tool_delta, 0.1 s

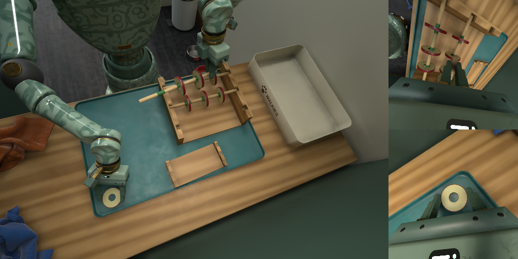R -194 707 1, -3 71 -71, -100 0 5, 62. L 123 539 408, 13 97 -23, 47 -26 -84, 10. Base. Camera 1527, 11 93 34, 99 -12 0

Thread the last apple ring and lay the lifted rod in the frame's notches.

R506500492502498502498 L500500500500500500490 B500500500
